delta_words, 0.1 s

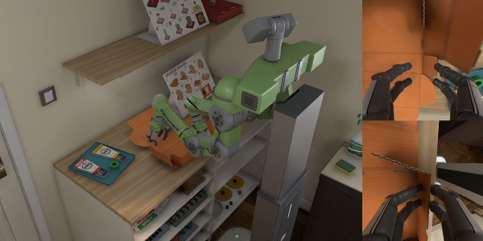R 123 1309 1600, 27 94 -22, 73 -35 -58, 0, tips 19 -6 145, 18 7 146, -18 5 146, -18 -8 146. L -128 1246 1564, -9 99 10, -66 2 -75, 45, tips 19 31 146, 18 -30 146, -18 -31 146, -18 30 146. Base. Camera 1357, 0 58 81, 100 0 0

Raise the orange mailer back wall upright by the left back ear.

R near 1 tipaway 0 open 1t500520489i499464474m499465474r499533479 L left 28 down 22 near 19 tipaway 1 tipleft 2 close 13t500499500i500502500m500502500r500498500 B500500500
